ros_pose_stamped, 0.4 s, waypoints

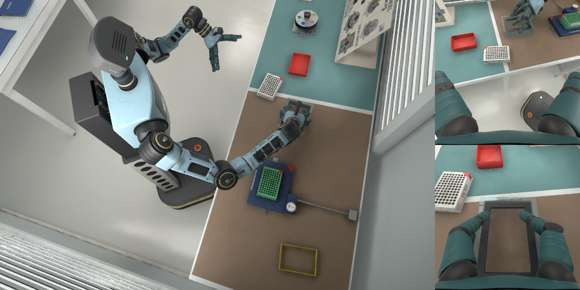R 656 -161 60, 49 56 -67, 76 -65 0, 47, tips 19 -36 133, 19 27 133, -19 67 130, -19 -67 130. L 455 152 201, 47 -57 -68, -77 -64 1, 112, tips 19 95 113, 19 -95 113, -19 -92 115, -19 93 114. Base. Camera 263 -648 1218, 1 38 -93, 94 -32 -12
right_pose: {position: {x: 0.6565, y: -0.1608, z: 0.0605}, orientation: {x: -0.831, y: -0.380, z: -0.370, w: 0.169}}
right_gripper: {position: 0.0470}
right_thumb: {thumb_x: 0.0186, thumb_y: -0.0362, thumb_z: 0.1333}
right_index: {index_x: 0.0186, index_y: 0.0270, index_z: 0.1329}
right_middle: {middle_x: -0.0186, middle_y: 0.0672, middle_z: 0.1296}
right_ring: {ring_x: -0.0186, ring_y: -0.0665, ring_z: 0.1301}
left_pose: {position: {x: 0.4548, y: 0.1515, z: 0.2007}, orientation: {x: 0.830, y: -0.387, z: 0.362, w: 0.174}}
left_gripper: {position: 0.1117}
left_thumb: {thumb_x: 0.0186, thumb_y: 0.0946, thumb_z: 0.1128}
left_index: {index_x: 0.0186, index_y: -0.0948, index_z: 0.1127}
left_middle: {middle_x: -0.0186, middle_y: -0.0921, middle_z: 0.1146}
left_ring: {ring_x: -0.0186, ring_y: 0.0928, ring_z: 0.1141}
base: {forward: 0.0000, left: 0.0000, turn_left: 0.000}

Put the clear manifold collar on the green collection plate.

right_pose: {position: {x: 0.6568, y: -0.1612, z: 0.0819}, orientation: {x: -0.831, y: -0.380, z: -0.370, w: 0.169}}
right_gripper: {position: 0.0957}
right_thumb: {thumb_x: 0.0186, thumb_y: -0.0559, thumb_z: 0.1315}
right_index: {index_x: 0.0186, index_y: 0.0564, index_z: 0.1314}
right_middle: {middle_x: -0.0186, middle_y: 0.0485, middle_z: 0.1309}
right_ring: {ring_x: -0.0186, ring_y: -0.0494, ring_z: 0.1307}
left_pose: {position: {x: 0.4556, y: 0.1515, z: 0.2004}, orientation: {x: 0.830, y: -0.387, z: 0.361, w: 0.173}}
left_thumb: {thumb_x: 0.0186, thumb_y: 0.0944, thumb_z: 0.1124}
left_index: {index_x: 0.0186, index_y: -0.0949, index_z: 0.1128}
left_middle: {middle_x: -0.0186, middle_y: -0.0936, middle_z: 0.1131}
left_ring: {ring_x: -0.0186, ring_y: 0.0945, ring_z: 0.1123}
